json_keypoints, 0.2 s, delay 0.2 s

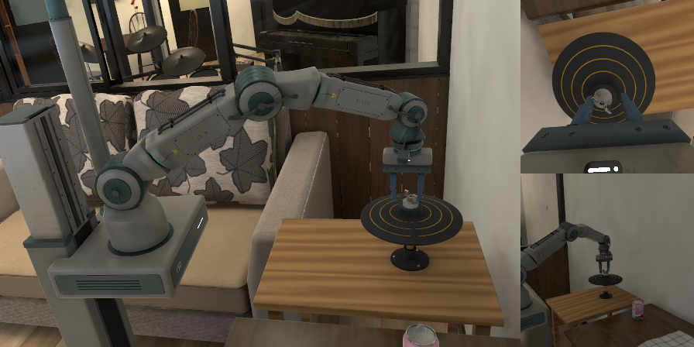R 723 137 941, 0 0 -100, -99 16 0, 50. Base. Camera 569 -911 1519, -18 89 -42, 98 14 -12
{"arm": {"points": [722.8, 137.3, 1060.8, 757.6, 131.7, 940.9, 688.6, 143.0, 940.7]}, "base": [0.0, 0.0, 0.000]}

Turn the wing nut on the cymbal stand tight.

{"arm": {"points": [684.8, 137.3, 1060.6, 718.2, 126.0, 940.7, 652.2, 148.8, 940.5]}, "base": [0.1, 0.0, -0.002]}
